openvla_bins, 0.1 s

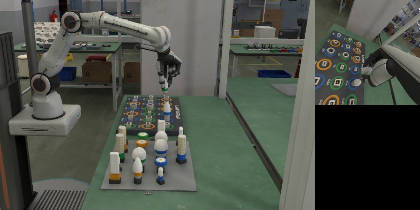R 37 -107 1718, -1 95 31, 37 -29 89, 26, tips 21 42 176, 34 89 178, 9 90 177, -15 61 79, -31 59 72. Base. Camera 662, 1 -95 -32

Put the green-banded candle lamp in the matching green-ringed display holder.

124 125 147 128 117 125 22 128 128 128 128 128 128 128 128 128 128 128 128 128 128 128 128 128 128
